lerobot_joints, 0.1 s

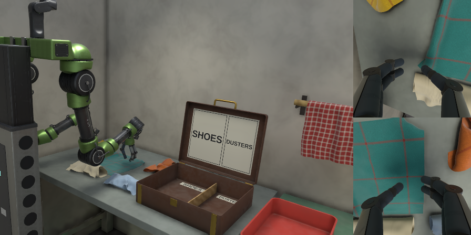R joints -2 6 106 41 -102 103, 504 -137 848, 6 0 -100, 0 -100 0, 36, tips 0 -27 145, 12 26 147, -12 26 147. L joints -17 -7 124 22 -104 113, 399 124 859, 8 29 -96, 1 -96 -29, 35, tips 0 28 146, 12 -25 147, -12 -25 147. Torso joints 608. Base. Camera -783 -1378 1532, 80 56 -23, 58 -81 5
{"right_j1.pos": -2.0, "right_j2.pos": 5.9, "right_j3.pos": 105.7, "right_j4.pos": 40.8, "right_j5.pos": -102.3, "right_j6.pos": 103.3, "right_grip.pos": 28, "right_thumb_x.pos": 0.0, "right_thumb_y.pos": -27.0, "right_thumb_z.pos": 145.5, "right_index_x.pos": 11.5, "right_index_y.pos": 26.2, "right_index_z.pos": 146.6, "right_middle_x.pos": -11.5, "right_middle_y.pos": 25.8, "right_middle_z.pos": 146.6, "left_j1.pos": -17.3, "left_j2.pos": -7.2, "left_j3.pos": 123.9, "left_j4.pos": 21.8, "left_j5.pos": -104.5, "left_j6.pos": 113.3, "left_grip.pos": 28, "left_thumb_x.pos": 0.0, "left_thumb_y.pos": 27.6, "left_thumb_z.pos": 145.8, "left_index_x.pos": 11.5, "left_index_y.pos": -24.8, "left_index_z.pos": 146.8, "left_middle_x.pos": -11.5, "left_middle_y.pos": -24.8, "left_middle_z.pos": 146.9, "t1.pos": 608.2, "forward.pos": 0.0, "left.pos": 0.0, "turn_left.pos": 0.0}

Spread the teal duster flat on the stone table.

{"right_j1.pos": -2.8, "right_j2.pos": 3.0, "right_j3.pos": 114.5, "right_j4.pos": 40.2, "right_j5.pos": -100.5, "right_j6.pos": 102.7, "right_grip.pos": 27, "right_thumb_x.pos": 0.0, "right_thumb_y.pos": -26.9, "right_thumb_z.pos": 145.5, "right_index_x.pos": 11.5, "right_index_y.pos": 25.3, "right_index_z.pos": 146.6, "right_middle_x.pos": -11.5, "right_middle_y.pos": 25.8, "right_middle_z.pos": 146.7, "left_j1.pos": -16.6, "left_j2.pos": -4.9, "left_j3.pos": 126.1, "left_j4.pos": 24.5, "left_j5.pos": -102.2, "left_j6.pos": 111.9, "left_grip.pos": 28, "left_thumb_x.pos": 0.0, "left_thumb_y.pos": 26.6, "left_thumb_z.pos": 145.8, "left_index_x.pos": 11.5, "left_index_y.pos": -24.8, "left_index_z.pos": 146.8, "left_middle_x.pos": -11.5, "left_middle_y.pos": -24.9, "left_middle_z.pos": 146.9, "t1.pos": 608.3, "forward.pos": 0.0, "left.pos": 0.0, "turn_left.pos": 0.0}
